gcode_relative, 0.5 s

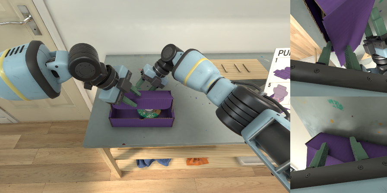R 613 18 46, -19 59 -78, 1 -79 -61, 53. L 498 36 139, 14 -53 -84, 89 -31 34, 32. Base. Head 0 50. Camera 183 0 524, 65 0 -76, 0 -100 0

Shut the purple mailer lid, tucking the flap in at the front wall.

T1 G91 G1 X0.3 Y-0.3 Z-0.4
T2 G91 G1 X-10.3 Y0.2 Z-23.5 A0.5 B-12.7 C0.0 S31.7
